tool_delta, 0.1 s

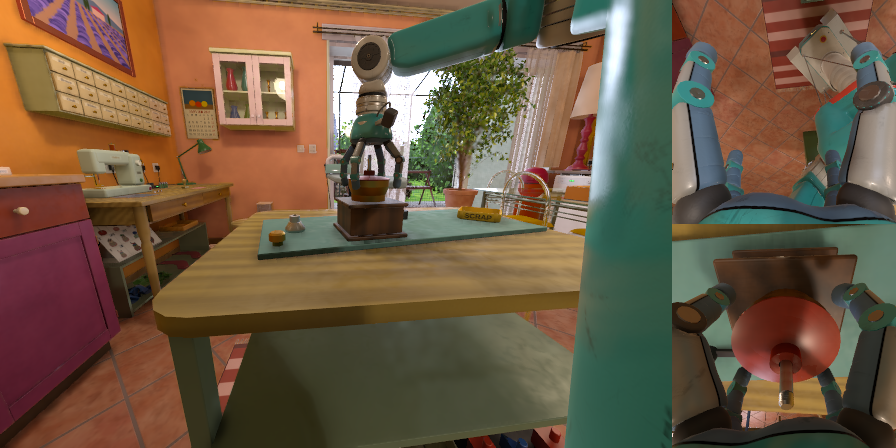R 70 27 475, 1 100 0, -83 1 55, 102, tips 0 -58 123, 57 0 123, 0 57 123, -57 0 123. L -294 -281 82, 0 100 0, 71 0 71, 126, tips 0 73 123, 73 0 123, 0 -73 123, -73 0 123. Base. Head -45 14. Camera 926, 0 24 97, 100 0 0

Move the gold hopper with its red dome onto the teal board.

R500501500500500499491t500506500i495500500m500496500r504500500 L500500500 B500500500
